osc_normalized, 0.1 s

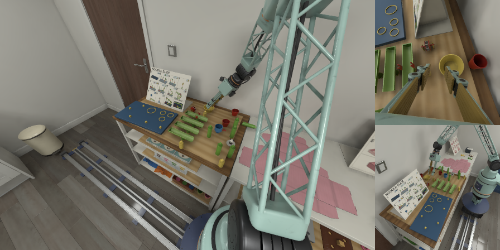R 773 -275 110, 38 34 -86, 40 -90 -18, 46. Base. Head -20 43. Camera 58 181 666, 69 -25 -68, -34 -94 0

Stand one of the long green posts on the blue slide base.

[-0.091, -0.118, 0.003, 0.030, -0.063, 0.035, 0.48, 0.000, 0.000, 0.000, 0.000, 0.000]
